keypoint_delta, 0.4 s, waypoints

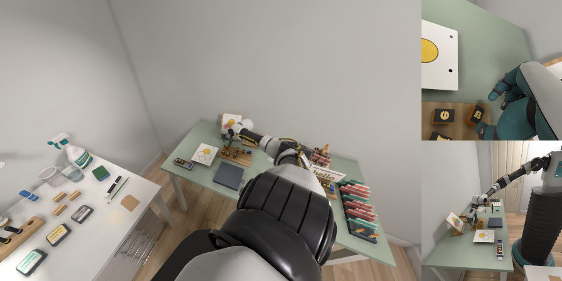R 105 665 662, 0 100 0, -61 0 79, 20, tips 15 22 124, 15 71 125, 6 43 74, -10 40 66, -21 39 60. Base. Head -51 44. Camera 1531, 0 70 72, 100 0 0

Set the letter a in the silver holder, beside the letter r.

R498533500505500497499501504t500500500i500500500m500500499r500500500l500500500 B500500500 E500500
